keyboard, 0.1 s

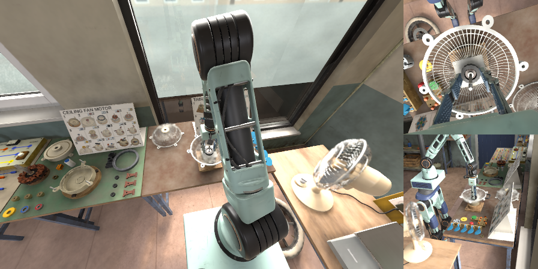R 45 655 460, 0 100 0, -98 0 -19, 52. Base. Camera 788, 0 75 66, 100 0 0

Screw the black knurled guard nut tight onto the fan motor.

> z13
